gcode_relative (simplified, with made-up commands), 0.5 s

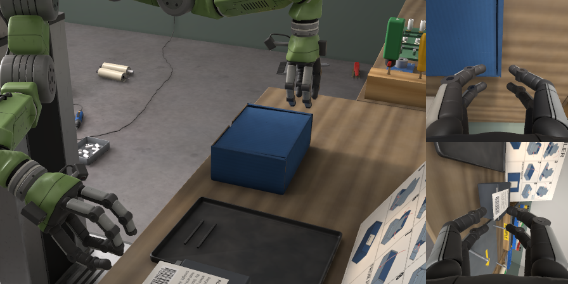R 439 -487 865, 88 -1 -47, 47 -1 88, 34, tips 18 -25 147, 18 25 147, -18 24 147, -18 -25 146. L 563 147 876, 7 0 -100, 1 100 0, 39, tips 19 28 147, 18 -27 146, -18 -27 147, -18 27 146. Base. Camera 835 -1090 1409, -33 82 -46, 93 38 1

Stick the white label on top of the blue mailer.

T1 G91 G1 X58.0 Y-1.4 Z-36.4 A0.0 B0.0 C0.0 S18.3
T1 M100 (thumb) 0.0 8.6 0.0
T1 M100 (index) 0.0 -8.6 -0.6
T1 M100 (middle) 0.0 -8.6 -0.6
T1 M100 (ring) 0.0 6.5 0.0
T2 G91 G1 X0.4 Y-0.4 Z-0.2 A0.0 B0.0 C0.0 S39.4
